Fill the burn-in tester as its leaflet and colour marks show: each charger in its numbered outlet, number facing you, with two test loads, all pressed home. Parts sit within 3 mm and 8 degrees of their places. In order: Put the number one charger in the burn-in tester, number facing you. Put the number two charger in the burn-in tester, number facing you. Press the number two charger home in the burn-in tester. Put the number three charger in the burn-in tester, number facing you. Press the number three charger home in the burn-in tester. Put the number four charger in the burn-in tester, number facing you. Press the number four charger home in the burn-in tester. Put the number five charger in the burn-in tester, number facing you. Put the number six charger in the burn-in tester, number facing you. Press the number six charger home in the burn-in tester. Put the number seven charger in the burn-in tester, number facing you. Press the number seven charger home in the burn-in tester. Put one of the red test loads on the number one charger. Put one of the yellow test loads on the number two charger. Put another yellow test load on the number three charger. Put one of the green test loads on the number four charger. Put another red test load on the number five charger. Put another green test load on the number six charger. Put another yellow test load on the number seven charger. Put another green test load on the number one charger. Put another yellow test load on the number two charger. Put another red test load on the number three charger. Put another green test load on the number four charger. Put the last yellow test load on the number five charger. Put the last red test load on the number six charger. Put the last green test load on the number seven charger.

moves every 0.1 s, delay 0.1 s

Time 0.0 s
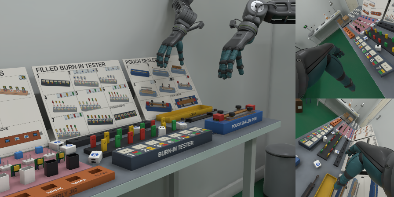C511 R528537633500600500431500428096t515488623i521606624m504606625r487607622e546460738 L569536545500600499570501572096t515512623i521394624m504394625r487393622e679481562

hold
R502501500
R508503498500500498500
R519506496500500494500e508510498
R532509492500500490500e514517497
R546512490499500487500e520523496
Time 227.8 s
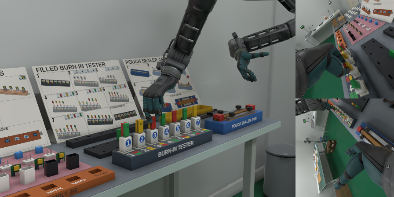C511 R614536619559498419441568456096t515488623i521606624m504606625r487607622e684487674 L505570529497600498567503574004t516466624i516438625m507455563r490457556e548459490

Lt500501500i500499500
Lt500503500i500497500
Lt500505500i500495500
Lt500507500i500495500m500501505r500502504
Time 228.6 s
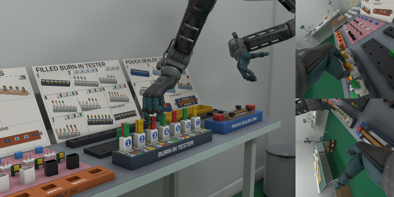C511 R614536619559498419441568456096t515488623i521606624m504606625r487607622e684487674 L505570529498600498567503574015t515474624i516432626m507456570r490460564e548458490

L500488500r500499503
L498479502
L488481510
L477491521
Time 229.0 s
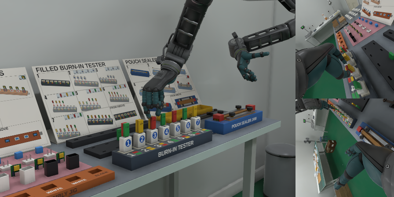C511 R614536619559498419441568456096t515488623i521606624m504606625r487607622e684487674 L503564530497600498567503574015t515474624i516432626m507456574r490460566e546454489

L469506531501501499500
L466518534
L464524535501501499500
L464524535i499500500
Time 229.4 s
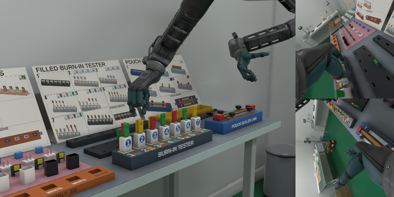C511 R614536619559498419441568456096t515488623i521606624m504606625r487607622e684487674 L490569544499600499568501574015t515474624i516432626m507456574r490460566e546472497

L466522532501501500500
L471521529501501500500
L478518521
L486515514
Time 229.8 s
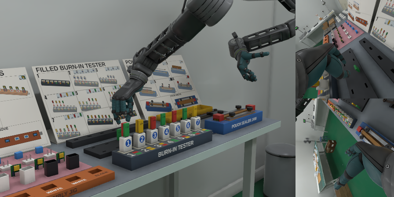C511 R614536619559498419441568456096t515488623i521606624m504606625r487607622e684487674 L477578556500600500568500573015t515474624i515432626m507456574r490460566e543486510

L493508506
L498503502
hold
hold
L501508499500501500500e498500500
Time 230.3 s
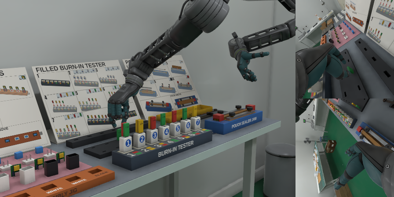C511 R614536619559498419441568456096t515488623i521606624m504606625r487607622e684487674 L475580557499600500568500573015t515474624i515432626m507456574r490460566e543488512

L501515498i500502500
L501518498500501500500t500496499i501506498
L501515500t500497500i500503500
L501510500t500495499i501506499r500500499
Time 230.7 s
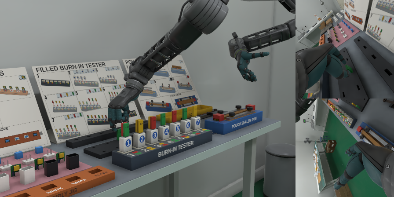C511 R614536619559498419441568456096t515488623i521606624m504606625r487607622e684487674 L476586557499600500569500572011t515473624i515435625m507456574r490460566e542490514

Lt500491498i501509498m500500497r500500497
Lt500502500i500499500m500500501r500501500
Lt500497499i500503499m499500500
Lt501492498i501508498m500500498r500500498
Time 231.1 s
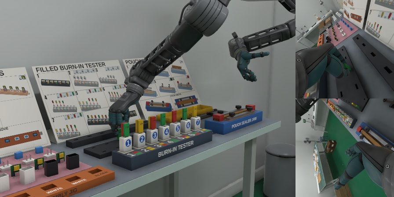C511 R614536619559498419441568456096t515488623i521606624m504606625r487607622e684487674 L476588557499600500569500572008t515470623i516438625m506456574r490460565e543491515

Lt501487497i502513496r500500497
Lt501488497m500500497
Lt501488497i502512496m500500497r500500497
Lt501488497i502513496m500500497
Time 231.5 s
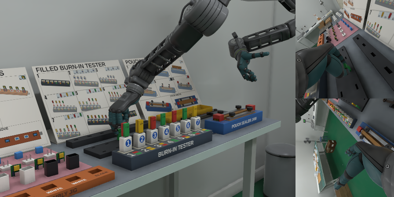C511 R614536619559498419441568456096t515488623i521606624m504606625r487607622e684487674 L476588557499600500569500572005t516468623i516440624m506456570r490460562e543491515

Lm500500497r500500497
L500498500t501487496m500500497r500499497
L501490500
L504480498501500500500m500500497r500499498
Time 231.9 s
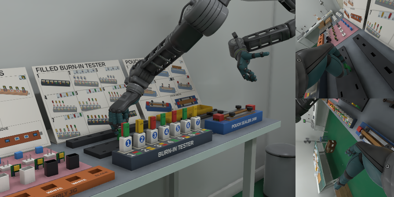C511 R614536619559498419441568456096t515488623i521606624m504606625r487607622e684487674 L476587557499600500569500572005t515468624i516440625m507456567r490459558e543490514

L515474492503498501500
L528472484505496501500m500500497r500499498
L537471481505496501500
L538470480503497501500e507459467
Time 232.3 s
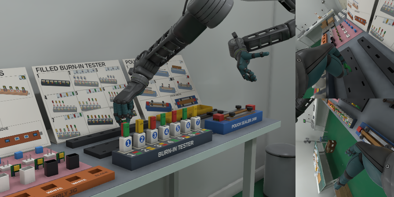C511 R614536619559498419441568456096t515488623i521606624m504606625r487607622e684487674 L486574552497600506566497575005t515468624i516440625m507456563r490458556e546480502

L538470481502498501500m500499499r500499500
L538470481
L539470482499500499500
L538470482497502499500
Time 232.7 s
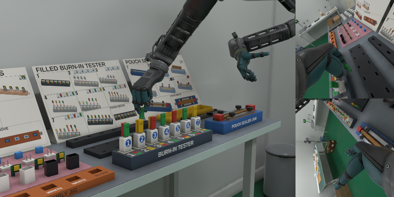C511 R614536619559498419441568456096t515488623i521606624m504606625r487607622e684487674 L502562544496600507565497576005t515468624i516440625m507455562r490457556e547461491

L537474482495504498500
L535482483495506497500
L522505490496504498500
L508527497
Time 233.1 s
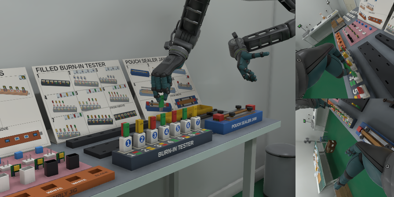C511 R614536619559498419441568456096t515488623i521606624m504606625r487607622e684487674 L515554538499600501570500572005t515468624i516440625m507455562r490457556e546449488

L502533501
L500524500
L499512499
hold
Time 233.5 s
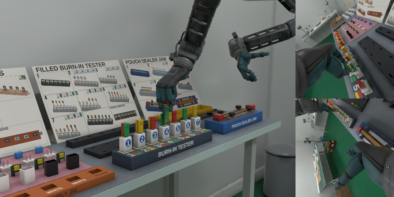C511 R614536619559498419441568456096t515488623i521606624m504606625r487607622e684487674 L516566538499600500570500572005t515468624i516440625m507455562r490457556e550459489

L500501500
L500500500
hold
L499501502501499501500
L497503503502498502500
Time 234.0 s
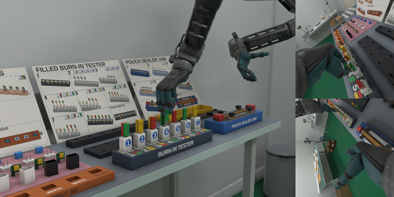C511 R614536619559498419441568456096t515488623i521606624m504606625r487607622e684487674 L516566538499600501569500572005t515468624i516440625m507455562r490457556e550459489

L498504503
L499503502
L500503501
L500503500
